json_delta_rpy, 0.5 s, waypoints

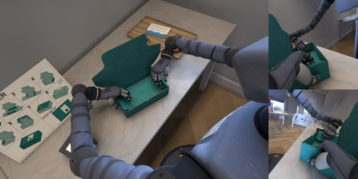R 472 -99 38, -45 30 -84, -3 94 35, 3, tips 20 37 124, 20 56 127, 4 52 125, -12 50 121, -27 50 109. L 493 130 60, -41 -23 -88, 11 95 -30, 44, tips 15 -18 124, 21 -74 125, 4 -78 126, -12 -76 122, -27 -76 109. Base. Camera 88 238 811, 50 -22 -84, -58 -81 -13

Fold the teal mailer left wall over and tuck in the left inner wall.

{"right": {"position": {"x": -1.0, "y": -0.9, "z": -6.9}, "rotation": {"roll": 0.8, "pitch": 0.9, "yaw": -0.4}, "grip": 0.00, "thumb": {"thumb_x": -1.8, "thumb_y": 24.6, "thumb_z": -10.2}, "index": {"index_x": -0.6, "index_y": -17.2, "index_z": -6.5}, "middle": {"middle_x": 0.8, "middle_y": -6.9, "middle_z": -3.4}, "ring": {"ring_x": 0.1, "ring_y": -0.5, "ring_z": -0.2}, "little": {"little_x": -0.4, "little_y": 0.7, "little_z": 0.0}}, "left": {"position": {"x": -3.6, "y": 8.1, "z": -11.9}, "rotation": {"roll": -3.9, "pitch": 6.9, "yaw": -2.7}, "grip": 0.17, "thumb": {"thumb_x": 0.7, "thumb_y": -13.4, "thumb_z": -1.5}, "index": {"index_x": 0.1, "index_y": 5.8, "index_z": -0.5}, "middle": {"middle_x": 0.0, "middle_y": 6.7, "middle_z": -1.0}, "ring": {"ring_x": 0.0, "ring_y": 1.1, "ring_z": 0.0}, "little": {"little_x": -0.1, "little_y": 2.5, "little_z": -1.0}}}
